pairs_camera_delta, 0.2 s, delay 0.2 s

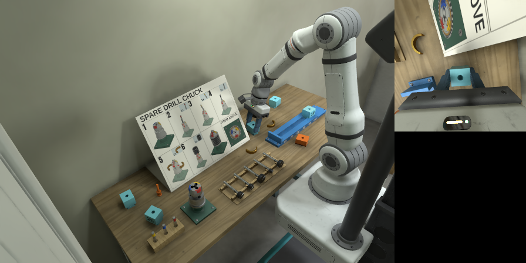R 243 -21 1226, -10 84 53, -50 -50 70, 43. Base. Camera 1690, -9 -78 -61

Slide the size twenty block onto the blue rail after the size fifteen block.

position x=+14 y=-24 z=-12 rotation rx=+0.3 ry=+3.3 rz=+2.6 grip=-10
